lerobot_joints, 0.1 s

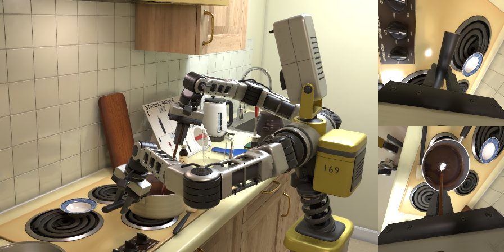R joints 107 -9 -82 68 -87 94 -55, 441 135 245, 21 9 -97, 70 68 22, 9. L joints 67 80 -68 109 -108 70 122, 466 402 93, 42 4 -91, 91 2 42, 23. Torso joints 465. Base. Camera -375 1341 673, 52 -81 -25, -83 -55 4
{"right_j1.pos": 107.2, "right_j2.pos": -8.7, "right_j3.pos": -81.9, "right_j4.pos": 68.4, "right_j5.pos": -87.0, "right_j6.pos": 93.6, "right_j7.pos": -55.5, "right_grip.pos": 8, "left_j1.pos": 66.9, "left_j2.pos": 80.3, "left_j3.pos": -67.6, "left_j4.pos": 109.2, "left_j5.pos": -107.9, "left_j6.pos": 70.5, "left_j7.pos": 122.2, "left_grip.pos": 21, "t1.pos": 465.5, "forward.pos": 0.0, "left.pos": 0.0, "turn_left.pos": 0.0}

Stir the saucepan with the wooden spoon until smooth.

{"right_j1.pos": 107.2, "right_j2.pos": -10.1, "right_j3.pos": -80.4, "right_j4.pos": 70.1, "right_j5.pos": -85.0, "right_j6.pos": 93.9, "right_j7.pos": -52.2, "right_grip.pos": 0, "left_j1.pos": 66.9, "left_j2.pos": 80.2, "left_j3.pos": -67.7, "left_j4.pos": 109.2, "left_j5.pos": -108.0, "left_j6.pos": 70.6, "left_j7.pos": 122.4, "left_grip.pos": 16, "t1.pos": 465.5, "forward.pos": -0.1, "left.pos": 0.0, "turn_left.pos": 0.0}
